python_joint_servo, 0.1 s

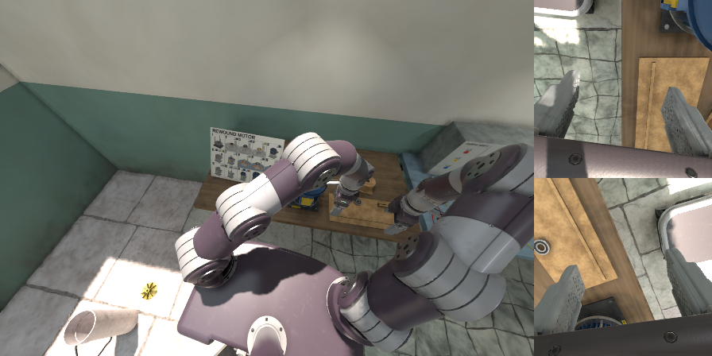R joints 28 24 21 106 0 29 -113, 383 -362 263, 0 0 -100, -100 9 0, 80. L joints -46 48 4 82 0 46 -49, 398 -160 266, 0 0 -100, 100 -8 0, 80. Torso joints 849. Base. Camera 12 16 914, 55 16 -82, 27 -96 0
right.servo_j([0.489, 0.413, 0.364, 1.852, -0.001, 0.506, -1.965])
right.gripper.move(0.080)
left.servo_j([-0.800, 0.829, 0.064, 1.439, 0.000, 0.806, -0.852])
left.gripper.move(0.080)
torso.move(0.849)
base.move(0.000, 0.000, 0.000)

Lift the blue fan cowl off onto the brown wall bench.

right.servo_j([0.489, 0.412, 0.364, 1.854, -0.002, 0.505, -1.963])
left.servo_j([-0.800, 0.828, 0.064, 1.441, 0.000, 0.804, -0.852])
base.move(0.030, 0.015, 0.112)
